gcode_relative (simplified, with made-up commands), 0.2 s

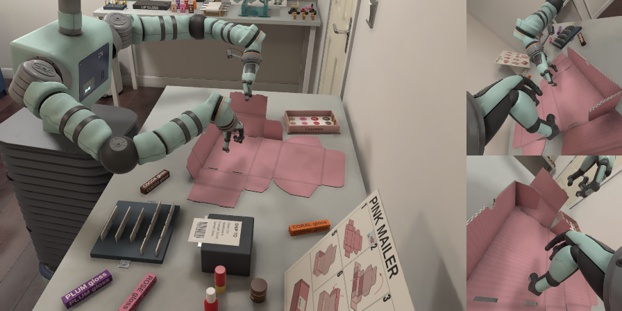R 574 -32 56, 1 -1 -100, 41 91 0, 37, tips 13 6 97, 12 74 100, 5 37 62. L 584 125 146, 1 -9 -100, -17 98 -9, 29, tips 13 -11 91, 13 -67 91, 5 -37 62. Base. Camera 772 -1044 726, -16 81 -56, 98 20 1

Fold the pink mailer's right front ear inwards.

T1 G91 G1 X-22.6 Y-22.7 Z28.3 A-1.2 B-0.9 C-0.2 S56.8
T1 M100 (thumb) 1.7 -8.5 2.1
T1 M100 (index) 0.6 5.6 1.0
T2 G91 G1 X4.0 Y-31.3 Z-24.4 A3.3 B0.6 C2.7 S28.8
